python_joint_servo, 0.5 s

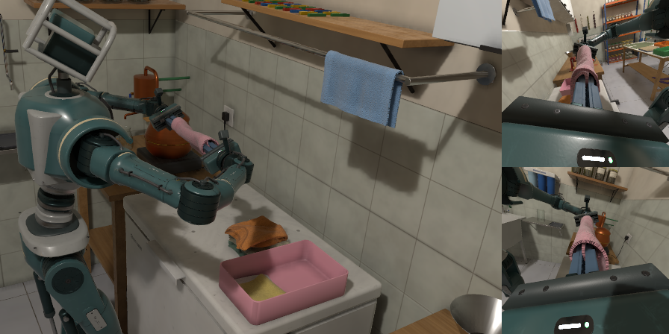R joints 78 66 -88 110 -1 47 -125, 414 -103 362, -2 100 0, 90 1 43, 3. L joints 63 66 -71 110 -10 48 -117, 415 107 359, 0 -100 1, -91 0 -41, 3. Torso joints 503. Base. Camera -283 -1420 927, 51 77 -39, 85 -52 8
right.servo_j([1.364, 1.156, -1.540, 1.923, -0.016, 0.821, -2.186])
right.gripper.move(0.003)
left.servo_j([1.103, 1.147, -1.235, 1.922, -0.176, 0.830, -2.036])
left.gripper.move(0.003)
torso.move(0.503)
base.move(0.000, 0.000, 0.000)

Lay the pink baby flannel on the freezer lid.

right.servo_j([1.363, 1.158, -1.540, 1.922, -0.016, 0.823, -2.188])
left.servo_j([1.103, 1.146, -1.235, 1.921, -0.177, 0.830, -2.038])
base.move(-0.002, 0.078, 0.000)
